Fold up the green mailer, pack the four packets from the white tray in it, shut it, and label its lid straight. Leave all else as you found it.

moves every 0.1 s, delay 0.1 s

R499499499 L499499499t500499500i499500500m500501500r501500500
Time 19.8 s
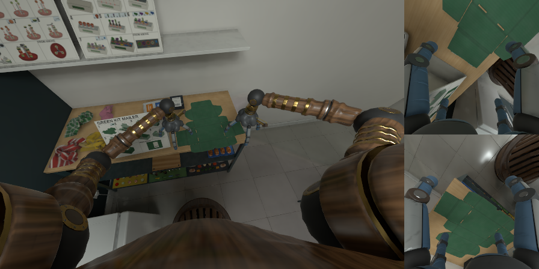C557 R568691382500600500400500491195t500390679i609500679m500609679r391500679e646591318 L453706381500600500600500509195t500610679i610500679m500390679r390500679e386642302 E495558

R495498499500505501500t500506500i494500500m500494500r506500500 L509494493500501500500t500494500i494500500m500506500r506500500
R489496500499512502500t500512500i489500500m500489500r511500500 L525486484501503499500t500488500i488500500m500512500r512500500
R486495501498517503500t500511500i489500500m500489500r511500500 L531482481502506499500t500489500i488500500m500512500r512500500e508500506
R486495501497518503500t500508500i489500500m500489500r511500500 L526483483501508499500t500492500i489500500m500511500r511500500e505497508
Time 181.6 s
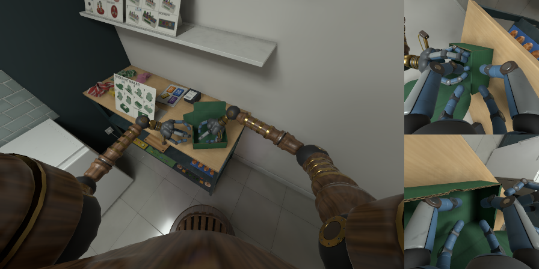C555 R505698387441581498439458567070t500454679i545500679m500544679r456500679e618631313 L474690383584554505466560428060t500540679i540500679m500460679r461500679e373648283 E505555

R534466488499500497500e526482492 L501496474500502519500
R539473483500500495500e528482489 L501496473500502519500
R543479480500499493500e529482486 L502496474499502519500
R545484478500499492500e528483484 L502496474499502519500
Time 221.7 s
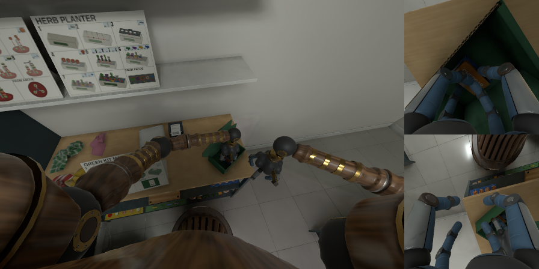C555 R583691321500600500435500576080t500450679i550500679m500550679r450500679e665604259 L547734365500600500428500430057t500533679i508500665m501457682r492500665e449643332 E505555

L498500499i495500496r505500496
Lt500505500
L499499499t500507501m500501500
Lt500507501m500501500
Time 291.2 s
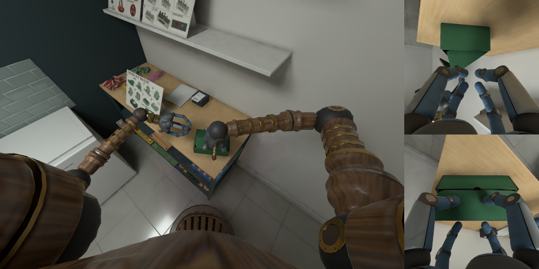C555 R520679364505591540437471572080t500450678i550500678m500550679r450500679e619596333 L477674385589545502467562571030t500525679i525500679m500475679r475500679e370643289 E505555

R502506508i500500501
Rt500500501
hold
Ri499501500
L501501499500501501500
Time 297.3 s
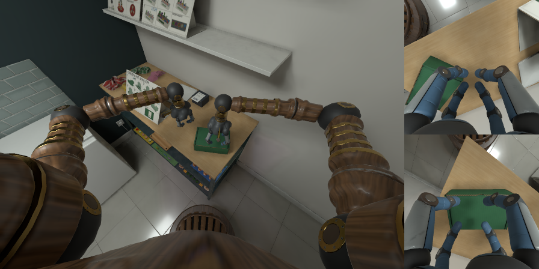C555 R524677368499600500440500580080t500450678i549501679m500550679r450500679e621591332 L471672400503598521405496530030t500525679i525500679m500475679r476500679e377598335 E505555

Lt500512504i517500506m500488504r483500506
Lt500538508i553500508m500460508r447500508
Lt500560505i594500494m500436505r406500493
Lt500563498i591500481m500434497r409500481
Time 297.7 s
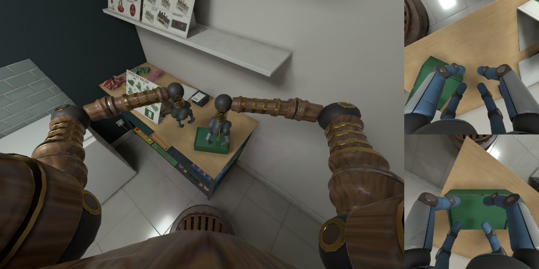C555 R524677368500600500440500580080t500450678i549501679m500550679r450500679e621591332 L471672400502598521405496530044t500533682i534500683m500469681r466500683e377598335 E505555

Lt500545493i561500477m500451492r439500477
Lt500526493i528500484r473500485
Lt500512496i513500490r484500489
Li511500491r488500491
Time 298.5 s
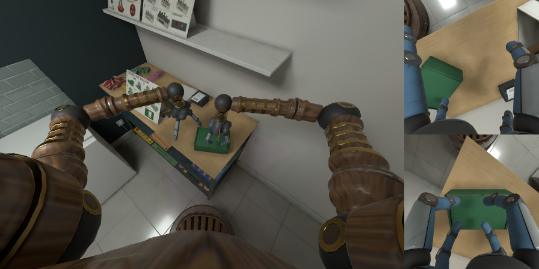C555 R524677368500600500439500580079t500451679i549500679m500549679r451500679e621591333 L471672400503598521405496530195t500609679i646500658m500391679r355500658e377599335 E505555

R512499510502482498500t500513500i487500500m500487500r512500500 L507504527501487487500t500491500m500510499
R512499510501481498500t500513500i487500500m500487500r513500500 L507504527502487486500t500494500m500510500
R513498510502482498500t500512500i487500500m500487500r513500500 L506503527502487486500t500495500m500512500e503520493
R512498509502482498500t500503499i494500498m500494498r505500498 L506503527502487486500t500495500m500512500e505519494
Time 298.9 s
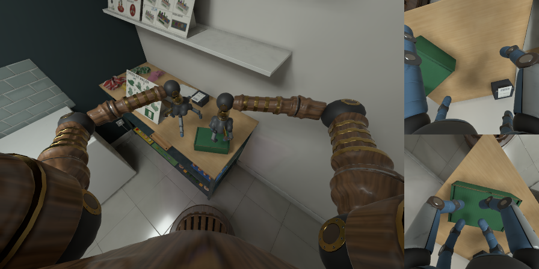C555 R528677372502600502423500564054t500463679i537500679m500537679r463500679e622588333 L474674410515596523402511515173t500596679i646500658m500404679r354500658e378607332 E505555

R512498509502482498500t500512495i482500492m500482492r517500492 L507503527502487486500t500494500m500511500e507520494
R512498510502482498500t500504500i496500500m500497500r504500500 L507504527503487486500t500493500m500512500e509522494
R512498510502482497500t500508497i489500495m500489495r511500496 L507504527503487486500t500492500m500512500e510522494
R512498509502482497500t500514492i480500488m500480488r520500489 L507504527502487486500t500492500m500512500e511520495
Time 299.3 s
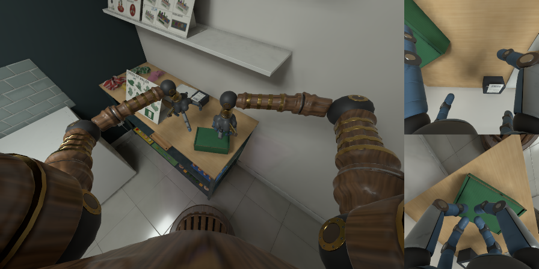C555 R534676378504600506407502537024t500477676i520500676m500520675r479500675e624583332 L477676424531590530406534494148t500587679i646500658m500419679r354500658e381615330 E505555

R512499509502482498500t500499501i501500501m500501501r499500501 L506505528502486486500t500492500m500512500
R513498510502482498500t500502500i497500500m500497500r503500499e504489499 L504508528503486486500t500492500m500512500
R513498510502482498500t500491506i513501508m500513508r487501508 L502510529503487486500t500492500m500512500
R512498510502482498500m500510505 L500512530503487486500t500492500m500512500
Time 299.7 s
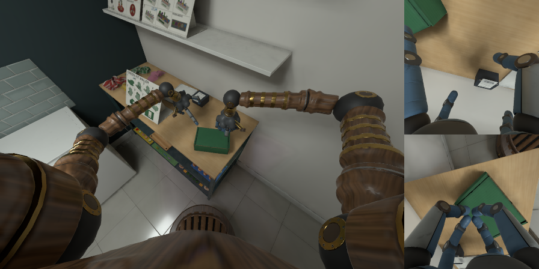C555 R540676383506599510401505509015t500481676i515500674m500515674r485500674e626578332 L480678437542582539418553477123t500577679i646500658m500434679r354500658e385624327 E505555

R512498510502481498500 L498515530503487486500t500490500m500512500
R512498509502481498500i504500501r497500501 L495517531503486486500t500488500m500512500e518517497
R512499509502482498500r499500500 L493519532502486486500t500488500m500512500
R512499509502482498500 L491521533502486486500t500488500m500512500
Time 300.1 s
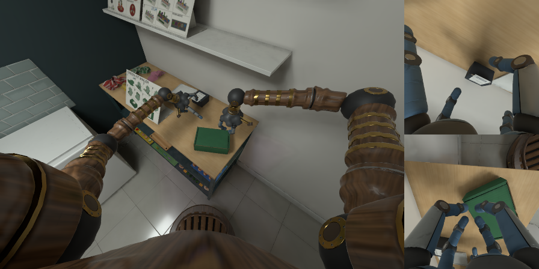C555 R545676388505599514402508481029t500475679i524500679m500524679r476500679e629575330 L479685452550571550437569464096t500564679i646500658m500449679r354500658e392632325 E505555

R513499509502482498500 L491523533503486486500t500487500m500513500
R513498510502482498500e502491499 L491520530503487487500t500487500m500513500
R512498510502482498500 L495512518502492492500t500487500m500513500
R511497509502484498500 Lt500487500m500512500
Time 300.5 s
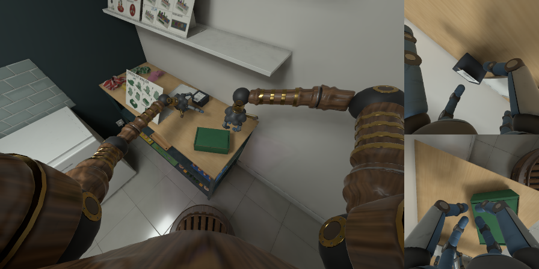C555 R550675393504598518412512454030t500475679i525500679m500525679r475500679e631571328 L475694467553559561460580456065t500548679i646500658m500464679r354500658e402637326 E505555

R507498504501490499500 Lt500487500m500506500
L500498498t500487499m500504499
Lt500497499m500506498
Lt500491495i497500502m500517492r502500502
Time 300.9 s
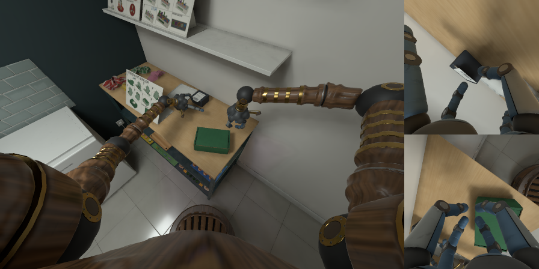C555 R553675396503598520421514441030t500475679i525500679m500525679r475500679e633569327 L475695468552558563463582456038t500531679i646500658m500474679r354500658e403638326 E505555

Lt500496500i500500499m499500500r500500499
Lt500498501i501500499m500495502
L501498498t500500503
R499499499 L501497498t500498499i499500501m500504498r497500497
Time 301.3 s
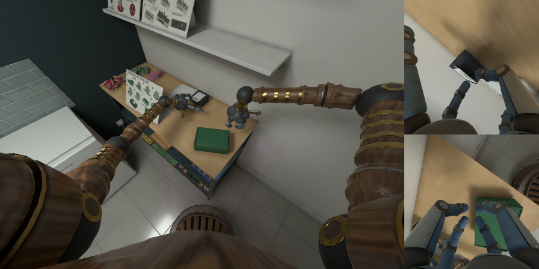C555 R553675396503598520420514441030t500475679i525500679m500525679r475500679e633569327 L475695468552558563463582456027t500526678i645500658m500479677r358500661e403638326 E505555

Lt500490495i493500506m500516492r500499500
Lt500499500i501500500m500498501r495500496
hold
Lt500505503r495500496
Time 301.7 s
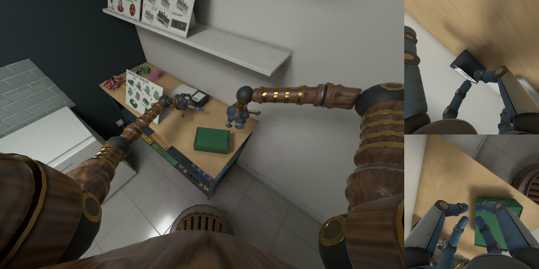C555 R553675396503598520420514441030t500475679i525500679m500525679r475500679e633569327 L475695468552558563463582456015t500520676i642500660m500485674r360500663e403638326 E505555

L504500503r496500496
L509503511r498500498
L512505515500499500500
L512505516
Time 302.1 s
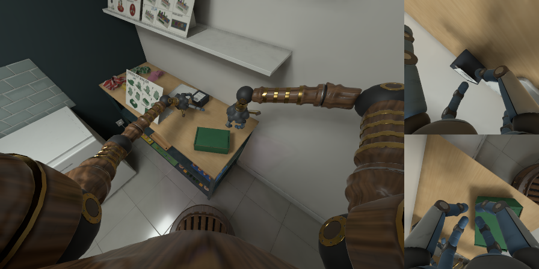C555 R553675396503598520420514441030t500475679i525500679m500525679r475500679e633569327 L477695471553557563463582456030t500525679i646500657m500476679r355500658e406637329 E505555

L511502515
L511500512
L508499507
L503498502
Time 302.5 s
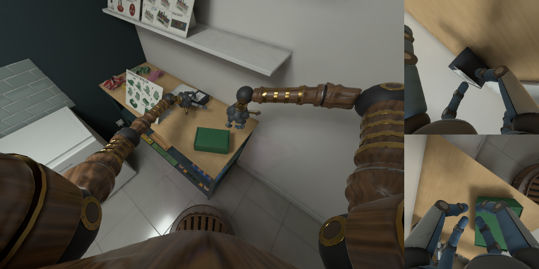C555 R553675396503598520420514441030t500475679i525500679m500525679r475500679e633569327 L482698478552558563464582455030t500525679i646500657m500475679r354500658e415632336 E505555

hold
hold
hold
hold
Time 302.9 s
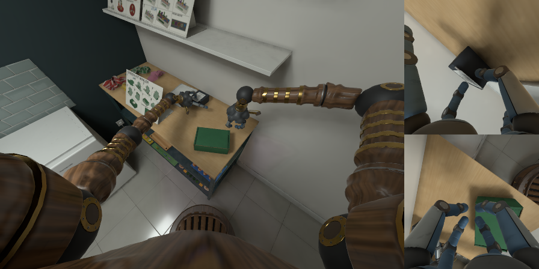C555 R553675396503598520420514441030t500475679i525500679m500525679r475500679e633569327 L483697479552558563464582455030t500525679i646500657m500475679r354500658e416632337 E505555

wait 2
L499498497t500495500m500505500
hold
Lt500495500m500506500
Lt500495500m500506500
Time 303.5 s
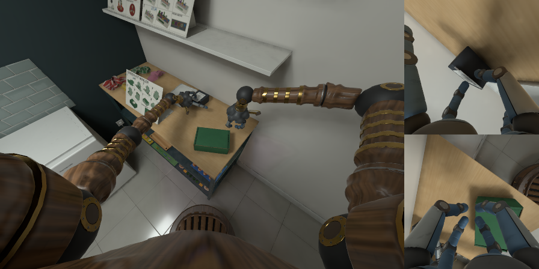C555 R553675396503598520420514441030t500475679i525500679m500525679r475500679e633569327 L483697479552558563464582455023t500521679i646500657m500478679r354500658e416632337 E505555

Lt500495500m500506500
Lt500495500m500506500
Lt500495500m500506499
L500498498t500495500m500506499
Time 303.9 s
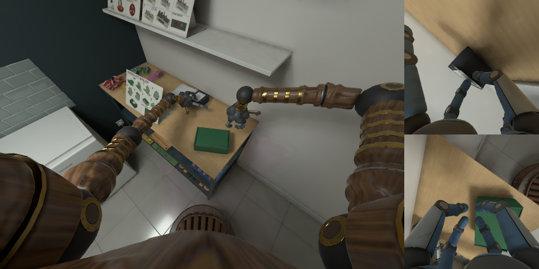C555 R553675396503598520420514441030t500475679i525500679m500525679r475500679e633569327 L483697479552558563464582455011t500515679i646500657m500485679r354500658e416632337 E505555

Lt500495500m500506500
Lt500495500m500501500
Lt500499499m500503498
Lt500489493i496500503m500517489r503500503
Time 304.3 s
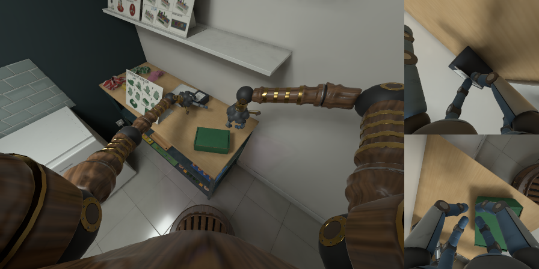C555 R553675396503598520420514441030t500475679i525500679m500525679r475500679e633569327 L483697479552557563464582455002t500511680i646500657m500489680r354500658e416632337 E505555

Lt500481486i493500506m500531478r507500506
Lt500475482i492500506m500538470r507500506
Lt500477483i492500506r508500506
L500498498t500478484i492500506r508500506e504493505
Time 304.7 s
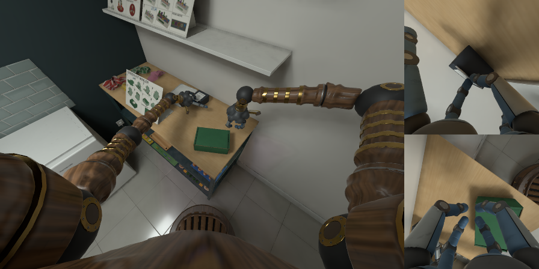C555 R553675396503598520420514441030t500475679i525500679m500525679r475500679e633569327 L483697480552557564464582456000t500507677i641500661m500491678r359500662e416632337 E505555

L501493499i492500505r508500506
L502487500i492500505r508500505
L503483501t500480485i492500505r508500505
L503476502t500481486i492500504r507500504
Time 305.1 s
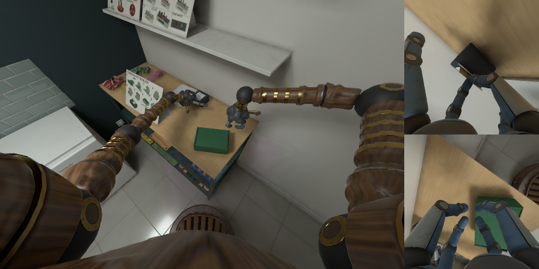C555 R553675396503598520420514441030t500475679i525500679m500525679r475500679e633569327 L484694480552557564464582456000t500505676i630500669m500492678r369500669e415630338 E505555

L504470502i492500504r507500504
L503467500i493500504m500536471r506500503
L503466496
L505470485500498500500i496500503r504500502e485496497
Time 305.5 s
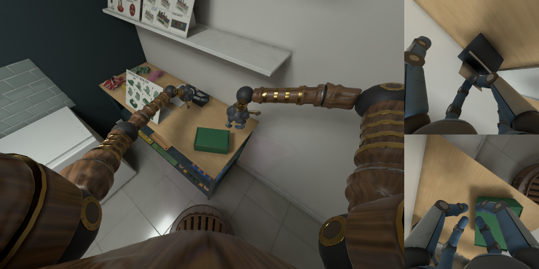C555 R553675396503598520420514441030t500475679i525500679m500525679r475500679e633569327 L485685482552558563464582455000t500505676i622500673m500492678r377500674e412627339 E505555

L512480469500495500500i496500502m500536470r504500502
L516489456500493500500
L520493449500492500500
L522495446500492500500
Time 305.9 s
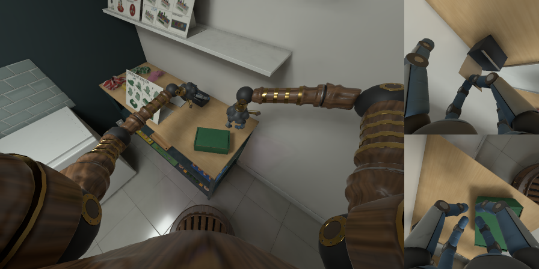C555 R553675396503598520420514441030t500475679i525500679m500525679r475500679e633570327 L489674470547558567467582453000t500505676i616500677m500492678r382500676e404632332 E505555

L522497444500492500500
L521498444500491500500e513537466
L520499445500491500500e516534467
L520500446500492500500e520532466
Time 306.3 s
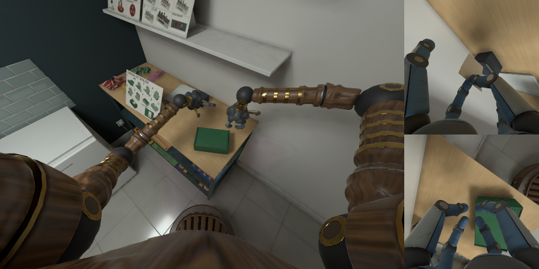C555 R553675396502598520420514441030t500475679i525500679m500525679r475500679e633570327 L498671447538558573473582449000t500505676i615500677m500492678r383500677e406649316 E505555

L518500447500492500500t500482487m500537469r501500500e522529465
L518502447500492500500e524527465
L516503447500492500500e525525464
L516504448500493500500e526523463
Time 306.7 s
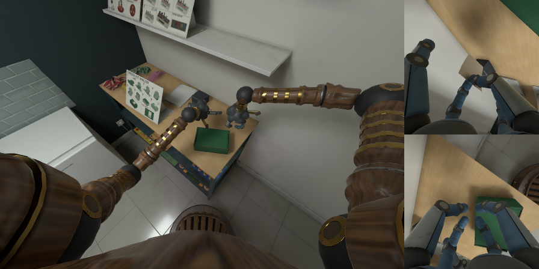C555 R553675396502598520420514441030t500475679i525500679m500525679r475500679e633570327 L505671427530557576479582447000t500505676i615500677m500492678r384500677e415663300 E505555

L515505449499493501500e528521462
L515506449499493501500e530519459
L514506450500493501500e532517455
L514505452500493501500e528512459
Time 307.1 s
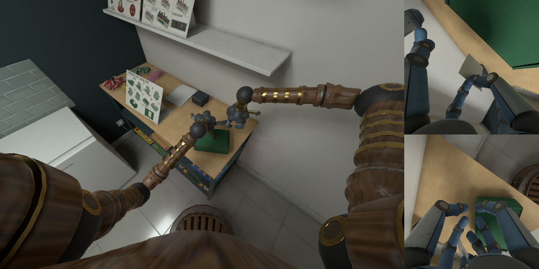C555 R553675396502598520420514441030t500475679i525500679m500525679r475500679e633570328 L512672403521557579486582445000t500505676i615500677m500492678r384500677e427673281 E505555

L516504453499494500500e509505479
L515503455499495500500e495500495
Rm496505502 L507503470500496500500t500483488m500537468r501500500e496500499
Rm499501500 L502503488
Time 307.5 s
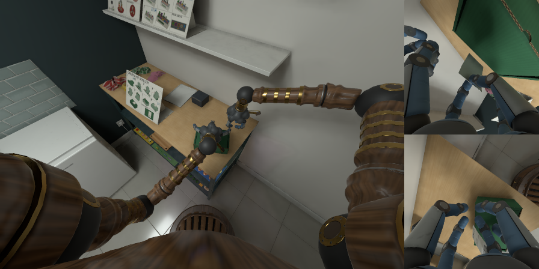C555 R553675397502598520421514441029t500475679i525500679m500524678r475500679e632570328 L517674384512557581491582444000t500505676i613501678m500492678r384500677e430676271 E505555

hold
Rm501500500
hold
hold
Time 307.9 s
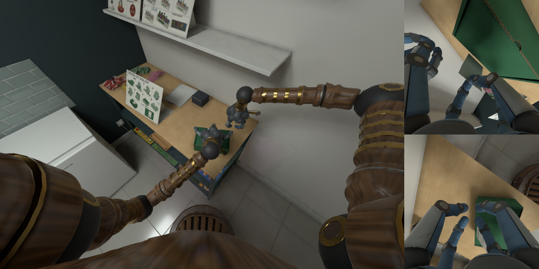C555 R553675396502598520420514441030t500475679i525500679m500525679r475500679e632570328 L518674381511557581492582444000t500505676i615500677m500492678r385500677e431676270 E505555

hold
L499501499
hold
hold
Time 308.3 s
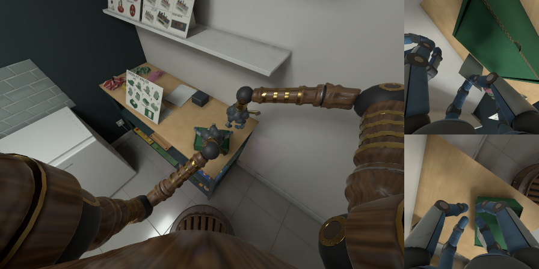C555 R553675396502598520420514441030t500475679i525500679m500525679r475500679e632570328 L518675381511557581492582443000t500505676i615500677m500492678r385500677e431676270 E505555

L498507497
L498515496499500500500
L497517495m500538467
L498515493498500500500
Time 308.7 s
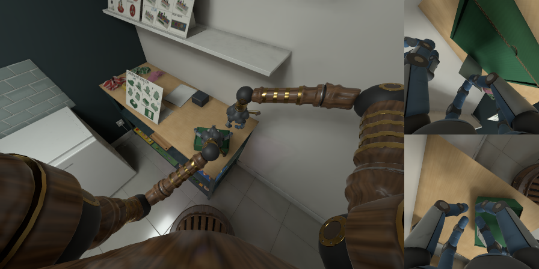C555 R553675396502598520420514441030t500475679i525500679m500525679r475500679e632570328 L518678380511558581492582443000t500505676i615500677m500492678r385500677e428675271 E505555

L498514490496500501500
R496500499 L497513488495500501500
R478503501 L497510488496500501500
R458507505 L498507489496500501500t500484489
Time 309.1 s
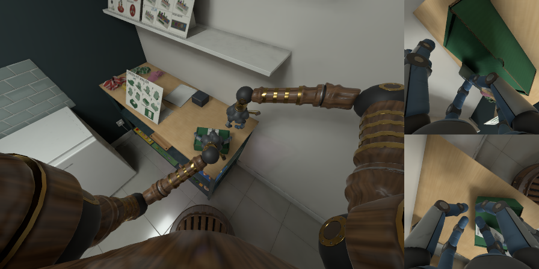C555 R552675396502598520420514441030t500475679i525500679m500525679r475500679e632570328 L517685376511561578492579439000t500505676i615500677m500492678r385500677e424675272 E505555

R448509507e458511528 L497504493497500500500
R449509506501499499500
R458511502
R467513499
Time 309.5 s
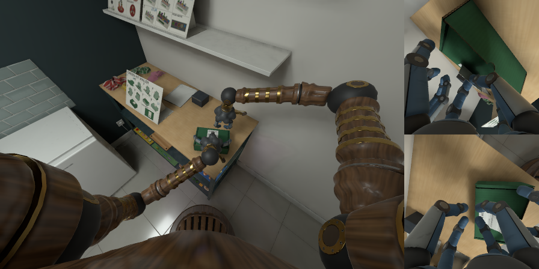C555 R535679399503598520420514441030t500475679i525500679m500525679r475500679e617575338 L517688374510564576491577436000t500505676i615500677m500492678r385500677e422674273 E505555

R477515496
R485517494 L501499499
R492517496e490511503
R496516498e493508502
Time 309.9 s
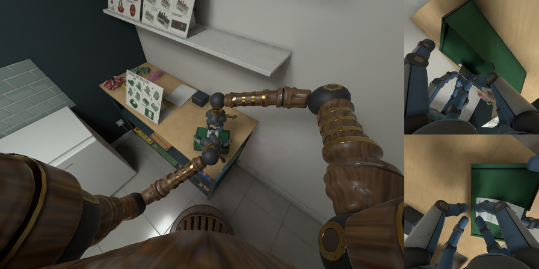C555 R522686398503598521421515441030t500475679i525500679m500525679r475500679e608581342 L517687374510564576491577436000t500505676i615500677m500492678r385500677e423674273 E505555

R498514499 Lm500539466
R499513499
R500508499
Ri502501502
